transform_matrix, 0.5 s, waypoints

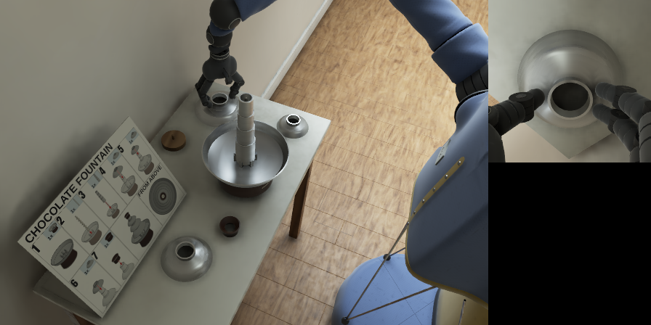R 834 -263 59, 4 -4 -100, 78 63 0, 62, tips 0 -43 176, 15 42 178, -15 41 178. Base. Camera 383 846 1169, 20 -60 -77, -95 -32 1
matrix: -0.630 0.776 0.041 0.834 0.775 0.631 -0.042 -0.263 -0.058 0.005 -0.998 0.059; gripper: 0.062; thumb: 0.000 -0.043 0.176; index: 0.015 0.042 0.178; middle: -0.015 0.041 0.178
base: 0.000 0.000 0.000

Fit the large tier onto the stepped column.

matrix: -0.630 0.776 0.040 0.834 0.775 0.631 -0.042 -0.264 -0.058 0.004 -0.998 0.059; gripper: 0.034; thumb: 0.000 -0.022 0.172; index: 0.015 0.024 0.176; middle: -0.015 0.024 0.176
